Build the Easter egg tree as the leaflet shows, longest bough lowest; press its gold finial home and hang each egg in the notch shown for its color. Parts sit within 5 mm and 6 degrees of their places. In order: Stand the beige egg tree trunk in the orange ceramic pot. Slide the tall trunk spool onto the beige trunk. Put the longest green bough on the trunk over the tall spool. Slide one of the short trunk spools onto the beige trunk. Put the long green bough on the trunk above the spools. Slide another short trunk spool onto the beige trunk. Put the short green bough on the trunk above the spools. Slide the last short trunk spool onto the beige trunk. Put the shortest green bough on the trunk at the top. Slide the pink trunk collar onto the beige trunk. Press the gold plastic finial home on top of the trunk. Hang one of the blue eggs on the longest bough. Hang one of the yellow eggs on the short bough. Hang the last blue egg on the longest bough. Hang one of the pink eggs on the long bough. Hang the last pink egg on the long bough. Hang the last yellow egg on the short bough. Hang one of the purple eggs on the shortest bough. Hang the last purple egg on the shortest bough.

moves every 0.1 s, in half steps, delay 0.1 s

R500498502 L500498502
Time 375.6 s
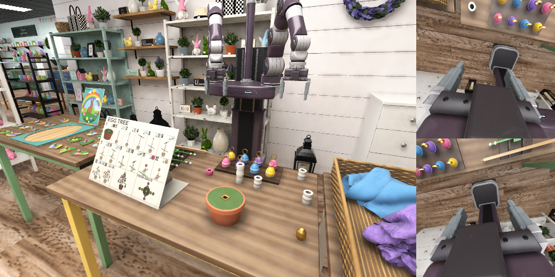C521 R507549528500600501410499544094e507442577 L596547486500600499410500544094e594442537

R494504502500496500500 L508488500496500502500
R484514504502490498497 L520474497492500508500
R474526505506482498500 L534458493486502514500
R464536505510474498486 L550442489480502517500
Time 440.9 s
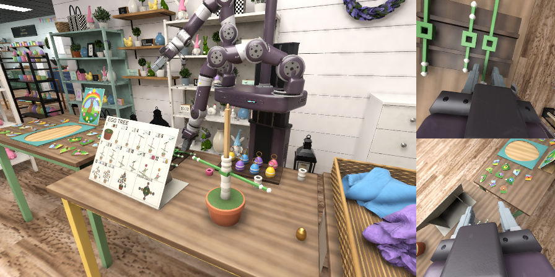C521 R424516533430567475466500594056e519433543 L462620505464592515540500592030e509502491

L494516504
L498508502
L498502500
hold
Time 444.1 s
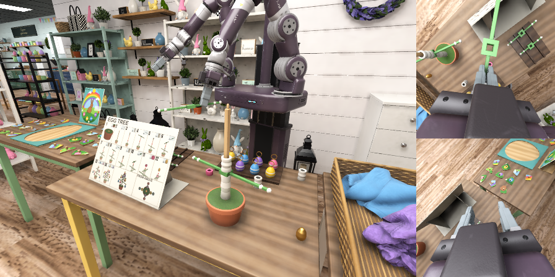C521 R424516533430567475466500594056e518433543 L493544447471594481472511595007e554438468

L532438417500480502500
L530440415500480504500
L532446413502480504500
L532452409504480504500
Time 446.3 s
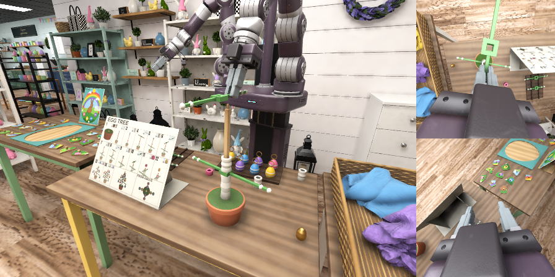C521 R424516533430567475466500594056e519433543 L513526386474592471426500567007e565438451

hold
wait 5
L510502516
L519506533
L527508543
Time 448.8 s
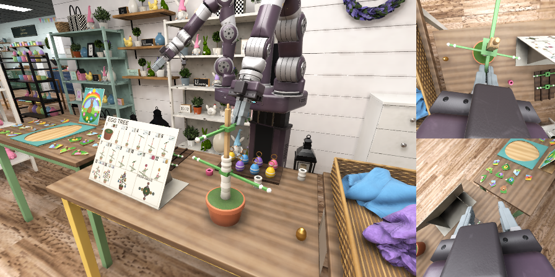C521 R424516533430567475466500594056e519433543 L520552397474592471426500567007e561441447

L502560502500500500500
L504556502
L504550502
L504538502
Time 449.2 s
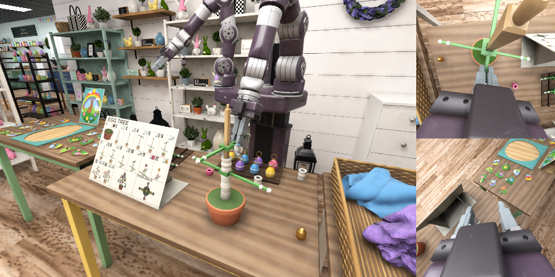C521 R424516533430567475466500594056e519433543 L520566397475592472426500567007e557452442

L502526502
L500514502
L500506502500500500523
L502502502
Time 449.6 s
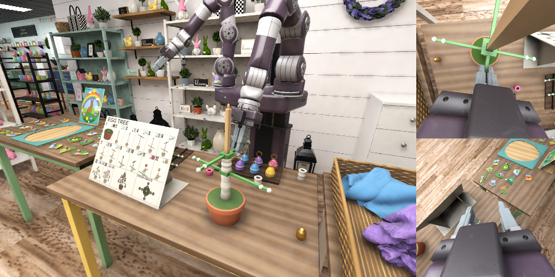C521 R424516533430567475466500594056e519433543 L520571397474592471426500567009e558459442

hold
hold
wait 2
L506480506
L512460512
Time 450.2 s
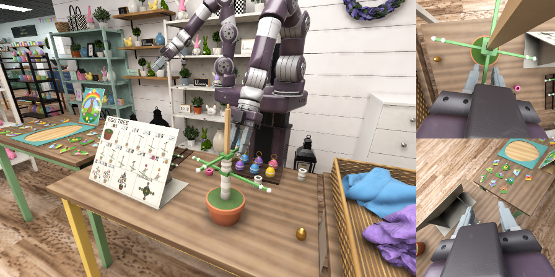C521 R424516533430567475466500594056e519433543 L520572397474592471426500567030e558459442

L520454515502502498500
L526456515504506496500
L530470513508512492500
L536486509510518488503
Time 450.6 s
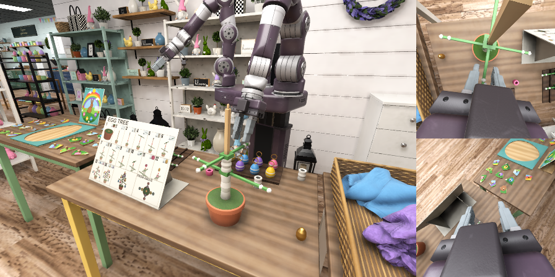C521 R424516533430567475466500594056e519433543 L524562400475593473427500569030e561450445

L544494507512522484500
L550498509515526480509
L552502509513526476500
L550508513509526476507
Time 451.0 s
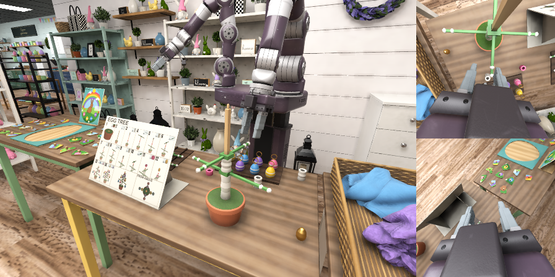C521 R424516533430567475466500594056e519433543 L533560402482597485440501580040e564447444

L548516515503528476500
L546526519501528474509
L541538521497530478500
L537548521490532484500
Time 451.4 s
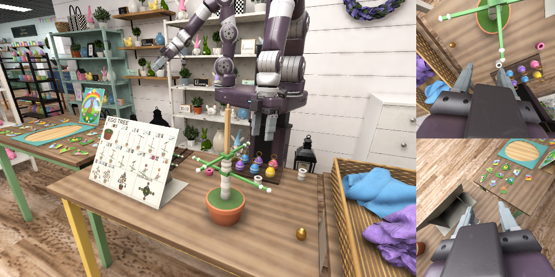C521 R425516533430567475466500594056e519433543 L543564405498600491458507590056e563448442

L531558521488532496500
L523562523492532506500
L519558521496532516500
L516552518499530522500
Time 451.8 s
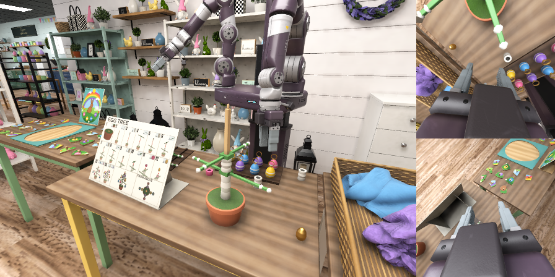C521 R424516533430567475466500594056e519433543 L549577410499599484482515597056e563455440

L512546514503528524500
L510542512505526526500
L510540512507524526500
L510536512509522526500
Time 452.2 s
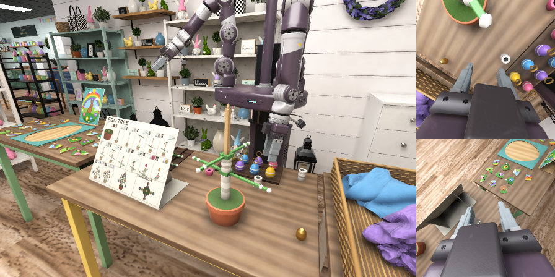C521 R425516533430567475466500594056e519433543 L552588413478597489501512599056e569464431

L508536516511524526500
L508536516511524526500
L508536518511522526500
L507538522511522524500
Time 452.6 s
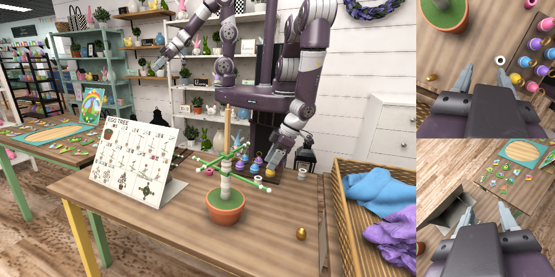C521 R425516533430567475466500594056e518433543 L554597416459591503518505598056e578475416

L507540524511522524500
L507540526511522526500
L505538524511520522500
L505532522510516518500
